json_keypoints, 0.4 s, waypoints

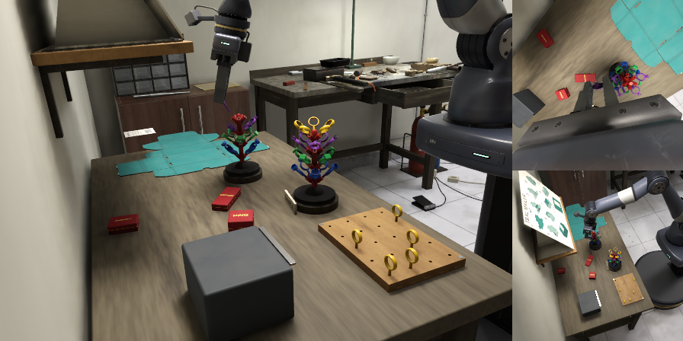R 623 -198 1009, 22 -11 -97, -50 -87 -2, 21. Base. Camera 918 552 1151, -41 -84 -36, -89 46 -6
{"arm": {"points": [596.1, -184.5, 1124.9, 633.0, -180.1, 1009.0, 612.4, -215.6, 1008.4]}, "base": [0.0, 0.0, 0.000]}

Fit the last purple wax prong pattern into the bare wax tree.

{"arm": {"points": [605.6, -271.8, 1086.6, 620.6, -257.1, 966.8, 594.4, -287.6, 966.5]}}
